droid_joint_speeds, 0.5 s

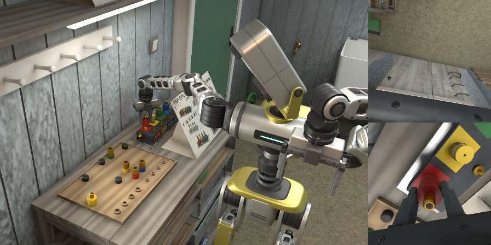R joints 96 145 -113 46 100 -72 -151, -245 -678 907, 0 0 -100, -78 63 0, 36. L joints 152 27 -121 88 -38 97 -130, 381 135 1311, 0 0 -100, 0 100 0, 110. Torso joints 477. Base. Camera 1133 153 1857, -78 -35 -51, -44 90 6

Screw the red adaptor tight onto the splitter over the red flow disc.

[-0.04, -0.02, -0.08, 0.00, 0.11, 0.04, 1.63, 0.76, 0.00, 0.00, 0.00, -0.01, 0.00, 0.01, 0.00, 0.00, -0.002, 0.000, 0.000, 0.000]
